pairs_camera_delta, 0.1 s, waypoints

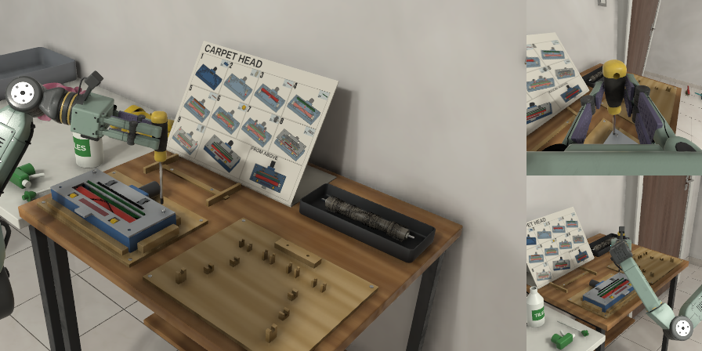R -210 -85 1139, 96 26 3, -10 48 -87, 33. Base. Camera 706, 4 -87 -48

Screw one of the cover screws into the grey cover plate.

position x=+3 y=+7 z=-4 rotation rx=+0.0 ry=-0.2 rz=+0.0 grip=-5
